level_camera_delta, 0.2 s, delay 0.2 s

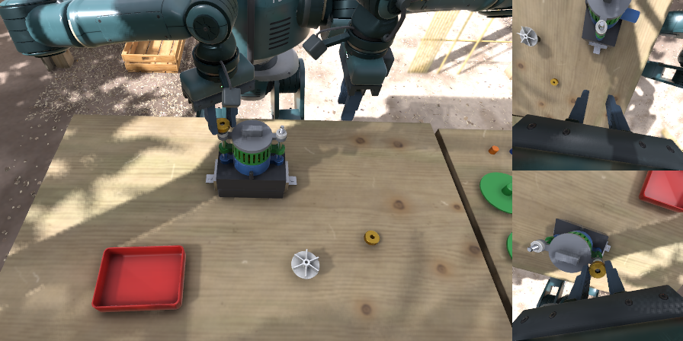R -53 451 430, 0 100 -1, -86 0 -52, 27. L 173 419 447, 0 100 1, 1 -1 100, 32. Base. Camera 640, 2 81 58, 100 -2 0

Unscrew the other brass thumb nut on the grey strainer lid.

R500500499500554500515 L500500500 B500500500
